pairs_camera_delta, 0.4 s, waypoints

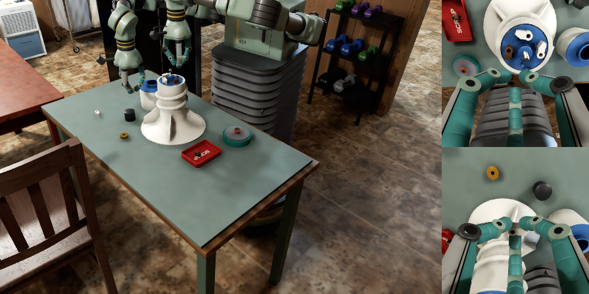R -320 -212 1278, -4 79 61, 17 -59 79, 13, tips 0 -14 147, 13 7 147, -13 7 147. L -148 -294 1237, -3 79 61, -95 -21 22, 13, tips 0 14 147, 13 -7 146, -13 -8 146. Base. Camera 1550, 3 -80 -61

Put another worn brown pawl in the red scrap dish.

R: position x=+141 y=-105 z=-48 rotation rx=+1.0 ry=-15.8 rz=-12.5 grip=-13 thumb thumb_x=+0 thumb_y=+3 thumb_z=-1 index index_x=-3 index_y=-2 index_z=-2 middle middle_x=+5 middle_y=-3 middle_z=-2 | L: position x=+61 y=+157 z=-22 rotation rx=+0.5 ry=-6.4 rz=-4.9 grip=-13 thumb thumb_x=+0 thumb_y=-2 thumb_z=-1 index index_x=-2 index_y=+1 index_z=-1 middle middle_x=+3 middle_y=+1 middle_z=-1 | base forward=+0 left=+0 turn_left=+0.0
